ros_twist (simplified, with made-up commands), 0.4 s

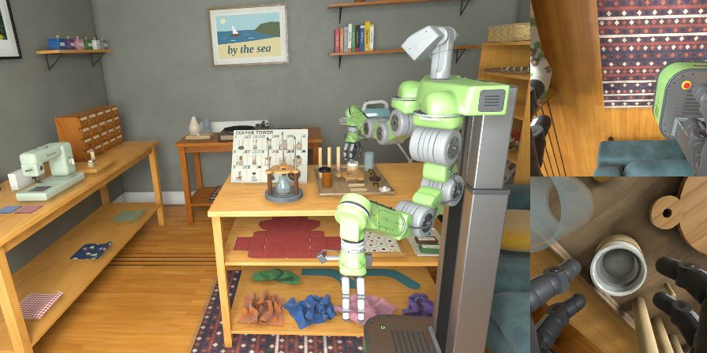R 237 -811 82, 0 0 -100, 54 84 0, 66, tips 19 -41 146, 18 41 146, -18 41 147, -18 -41 146. L 326 475 44, 1 0 -100, 0 -100 0, 126, tips 18 74 147, 18 -74 147, -18 -74 147, -18 74 147. Base. Camera 394 1386 685, 15 -94 -31, -99 -14 -5

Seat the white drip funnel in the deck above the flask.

right_twist: {linear: {x: 0.000, y: 0.001, z: -0.062}, angular: {x: 0.00, y: 0.00, z: 0.00}}
right_gripper: {position: 0.066}
right_thumb: {thumb_x: 0.000, thumb_y: 0.000, thumb_z: 0.000}
right_index: {index_x: 0.000, index_y: 0.000, index_z: 0.000}
right_middle: {middle_x: 0.000, middle_y: 0.000, middle_z: 0.000}
right_ring: {ring_x: 0.000, ring_y: 0.000, ring_z: 0.000}
left_twist: {linear: {x: 0.000, y: 0.000, z: 0.000}, angular: {x: 0.00, y: 0.00, z: 0.00}}
left_gripper: {position: 0.126}
left_thumb: {thumb_x: 0.000, thumb_y: 0.000, thumb_z: 0.000}
left_index: {index_x: 0.000, index_y: 0.000, index_z: 0.000}
left_middle: {middle_x: 0.000, middle_y: 0.000, middle_z: 0.000}
left_ring: {ring_x: 0.000, ring_y: 0.000, ring_z: 0.000}
cmd_vel: {linear: {x: 0.000, y: 0.000}, angular: {z: 0.000}}
